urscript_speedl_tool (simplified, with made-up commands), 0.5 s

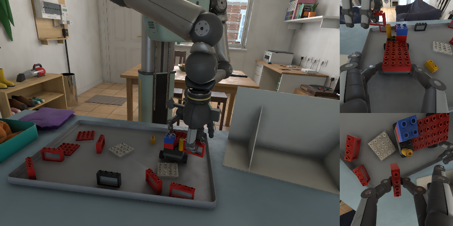R 92 305 502, 6 99 11, 46 -12 88, 0, tips 0 -10 144, 23 87 141, 0 4 146, -23 81 144. L 64 360 678, -24 43 -87, -95 7 29, 58, tips 0 40 145, 23 -82 144, 0 -36 146, -23 -84 143. Base. Camera 410, 2 38 92, 100 -6 0

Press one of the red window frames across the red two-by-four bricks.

right: speedl(in_tool([0.021, 0.037, -0.038, 0.01, 0.09, -0.67]), a=5)
right: rq_move(255)
right: set_thumb([0.000, 0.000, 0.000])
right: set_index([0.000, 0.000, 0.000])
right: set_middle([0.000, 0.000, 0.000])
right: set_ring([0.000, 0.000, 0.000])
left: speedl(in_tool([0.000, 0.000, 0.000, 0.00, 0.00, 0.00]), a=5)
left: rq_move(167)
left: set_thumb([0.000, 0.000, 0.000])
left: set_index([0.000, 0.000, 0.000])
left: set_middle([0.000, 0.000, 0.000])
left: set_ring([0.000, 0.000, 0.000])
set_base([0.000, 0.000, 0.000])
